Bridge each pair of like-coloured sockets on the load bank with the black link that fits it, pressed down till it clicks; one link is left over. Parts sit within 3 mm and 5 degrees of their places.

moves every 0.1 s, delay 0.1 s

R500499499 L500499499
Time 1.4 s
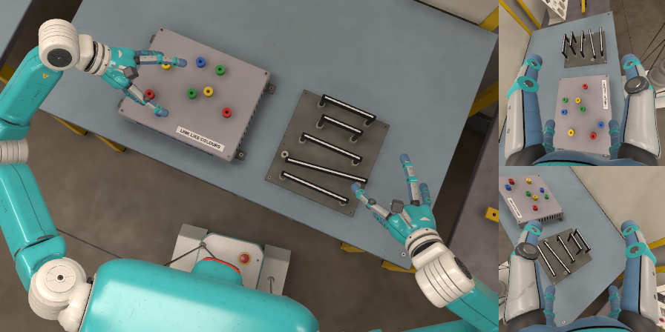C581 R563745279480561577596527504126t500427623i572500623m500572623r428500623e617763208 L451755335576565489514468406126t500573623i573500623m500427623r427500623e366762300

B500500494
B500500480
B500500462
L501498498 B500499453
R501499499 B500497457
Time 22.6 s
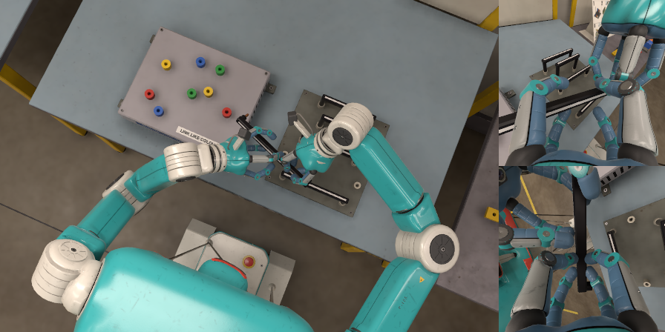C581 R521784295458587476591541490017t500485621i514500622m500514622r484500622e583761251 L508785305586548520552423463052t500533623i533500623m500467623r467500623e421818283

Rt499526481m497463466
Rt499526481m497463466
Rt499526481m497463466 L499498499t500495500i495500500m500505500r505500500
Rt499526481i464500470m497463466 L498497499
Rt499526481m497463466 L498497500t500495500i495500500m500505500r505500500
Rt499526481m497463466 Lt500495500i495500500m500505500r505500500
Rt499526481m497463466 Lt500495500i495500500m500505500r505500500
Rt499526481m497463466 Lt500495500i495500500m500505500r505500500
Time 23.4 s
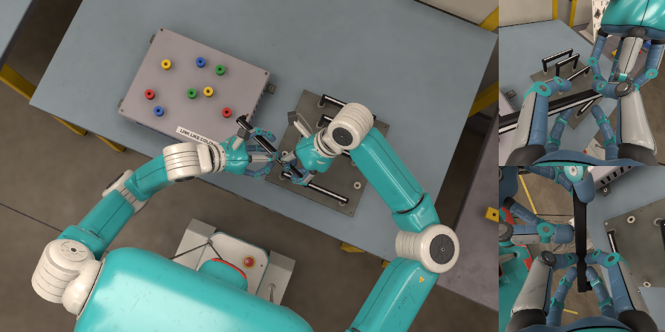C581 R521784295458587476591541490017t500485621i514500622m500514622r484500622e583761251 L507784305586548520552423463039t500526623i527500623m500473623r473500623e421818284

Rt499526481m497463466 Lt500495500i495500500m500505500r505500500
Rt499526481m497463466r540500460 Lt500495500i495500500m500505500r505500500
Rt499526481m497463466 Lt500495500i495500500m500503500r505500500
Rt499526481m497463466 Lt500495500i494500500m500500499r505500500
Rt499526481m497463466 Lt500495500i494500500r505500500
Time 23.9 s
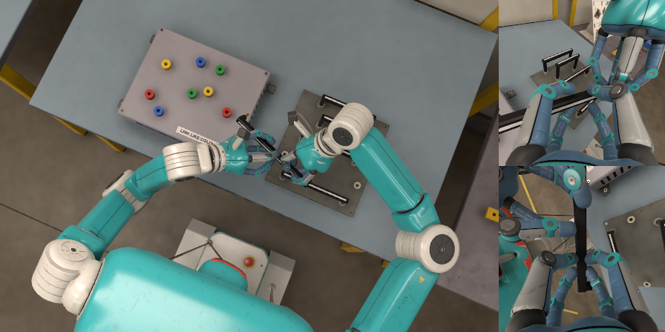C581 R521784295458587476591541490017t500485621i514500621m500514622r484500622e583761251 L507784305586548520552423463028t500519623i520500623m500478624r479500623e421818284

Rt499526481i465500471m497463466 Lt500495500i494500500r505500500
Rt499526481m497463466r539500460 Lt500495500i494500500r500500499
Rt499526481m497463466 Lt500495500i494500499r500500499
Rt499526481m497463466 Lt500498500i498500499r503500499
Rt499526481m497463466 Lt500489493i482500489m500518492r522500489
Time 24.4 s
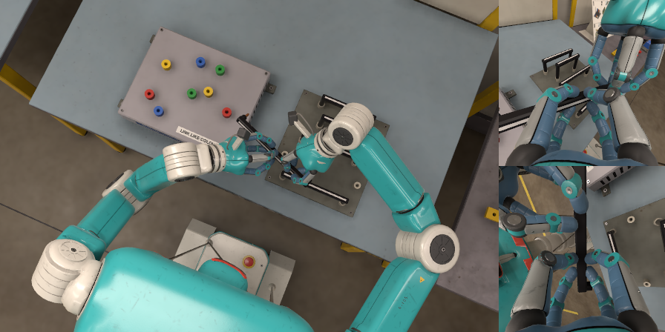C581 R521784295458587476591541490017t500485621i514500622m500514622r484500622e583761251 L507784305586548520552423463021t500512624i513500624m500477623r481500624e421818284

Rt499526481m497463466 Lt500478483i468500474m500534479r537500474
Rt499526481m497463466 Lt500471475i460500460m500540467r545500459
Rt499526481m497463466 Lt500473478m500538469
Rt499514492i480500488m498478486r525500483 Lt500473477m500538468r543500460
Rt500501500i499500500m500499500r501500500
Rt500499500i501500500m500501500r499500500
Rt500498500i502500500m500502500r497500500
Rt500497499i503500499m500503499r496500499
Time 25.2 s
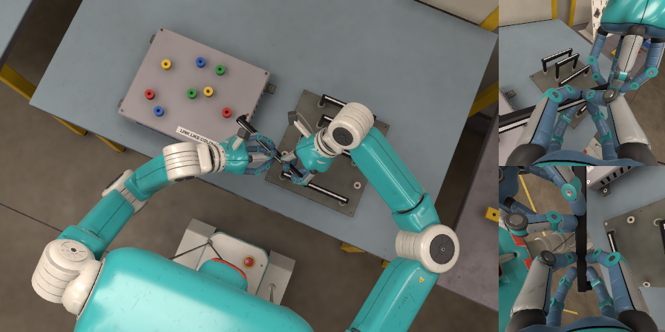C581 R521784295458587476591541491021t500482622i516500622m500517623r482500622e583761251 L507784305586548520552423463015t500510622i512500623m500481621r482500624e421818284

Rt500492500i510500500m500510500r491500500
Rt500488501i513500501m500514501r489500501
Rt500491501i513500501m500514500r492500501 Lt500477483i465500470m500533476r539500469
Rt500496501i506500501m500506501 Lt500481486i469500475m500529481r535500475
Rm500501500
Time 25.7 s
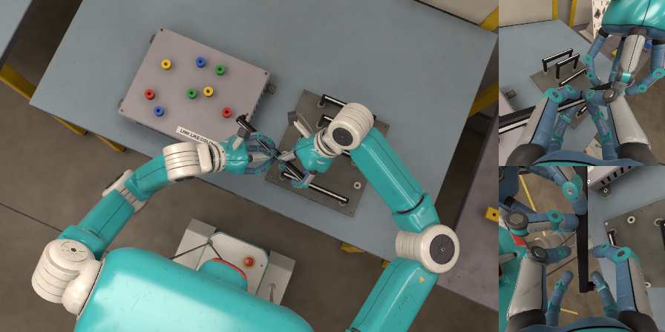C581 R521784295458587476591541491047t500471623i530500623m500531623r472500623e583761251 L507784305586548520552423463015t500510622i512500623m500481622r482500624e421818284

R503493501e502491500
R508482504i499500500e503480500
R519475505m500499500e507477496 L499498499
R533476503e513475491
R543483498e519480485
